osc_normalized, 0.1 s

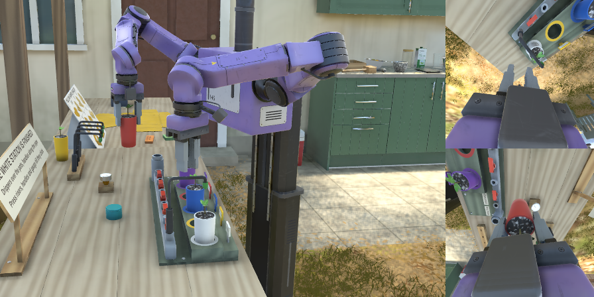R 417 -116 256, 0 -1 -100, 99 -13 0, 55. L 474 376 259, 0 0 -100, -96 -27 0, 26. Base. Camera 1025 1349 626, -53 -80 -28, -84 55 2

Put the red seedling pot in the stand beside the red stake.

[-0.080, 0.149, -0.039, -0.002, 0.001, 0.086, -0.10, 0.000, 0.000, 0.000, 0.000, 0.000, 0.000, 0.45, 0.000, 0.000, 0.000]
